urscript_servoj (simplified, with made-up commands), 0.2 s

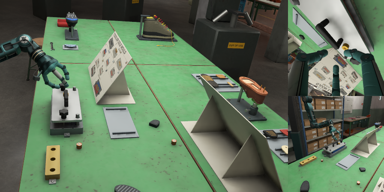R joints 26 6 104 -49 -75 -82, 453 -295 151, 48 -37 -80, 42 89 -16, 51, tips 0 -34 152, 29 17 152, -29 17 152. Torso joints 838. Base. Camera -485 -1200 746, 80 40 -44, 49 -86 11
servoj([0.4622, 0.1018, 1.8179, -0.8511, -1.3043, -1.4386])
rq_move(168)
set_thumb([0.000, -0.034, 0.152])
set_index([0.029, 0.017, 0.152])
set_middle([-0.029, 0.017, 0.152])
set_torso([0.838])
set_base([0.000, 0.000, 0.0000])

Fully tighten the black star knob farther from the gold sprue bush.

servoj([0.4755, 0.0051, 1.8439, -0.9707, -1.1464, -1.2732])
set_index([0.028, 0.017, 0.152])
set_middle([-0.029, 0.016, 0.152])
set_base([0.000, 0.000, 0.0003])
